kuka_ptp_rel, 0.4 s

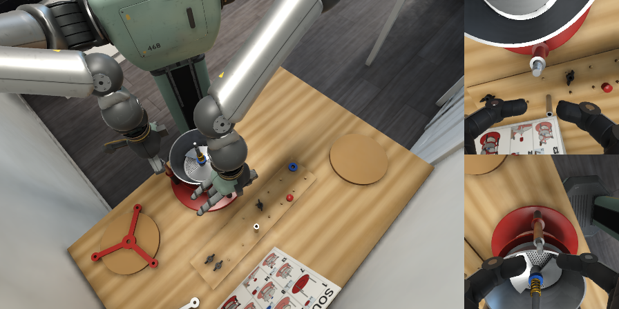R joints 131 35 -119 133 -66 25 3, 383 -157 217, -5 -1 -100, -100 -1 5, 29, tips 0 -24 129, 23 99 133, 0 22 131, -23 100 132. L joints 118 6 -120 90 -61 28 87, 540 1 182, 0 -2 -100, -5 100 -2, 28, tips 0 24 129, 23 -102 129, 0 -22 130, -23 -103 129. Torso joints 778. Base. Camera 766 -39 873, -42 10 -90, 37 93 -7

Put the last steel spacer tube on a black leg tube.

R: PTP_REL {A1 -0.14, A2 0.00, A3 -0.09, A4 0.03, A5 0.06, A6 -0.21, A7 0.00}
R: GRIP(28.7)
L: PTP_REL {A1 -2.58, A2 -3.79, A3 -7.37, A4 -8.56, A5 5.18, A6 2.69, A7 -20.29}
L: GRIP(28.6)
SET_torso({t1 1.2})
